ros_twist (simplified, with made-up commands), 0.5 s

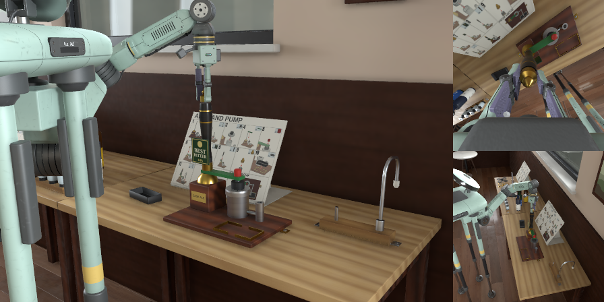R 585 -302 373, 0 0 -100, -87 -49 0, 30. Base. Camera -782 -620 522, 96 18 -23, 18 -98 -2

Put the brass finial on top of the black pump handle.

twist: {linear: {x: 0.000, y: 0.000, z: -0.002}, angular: {x: 0.00, y: 0.00, z: 0.01}}
gripper: {position: 0.045}
cmd_vel: {linear: {x: 0.000, y: 0.000}, angular: {z: 0.000}}
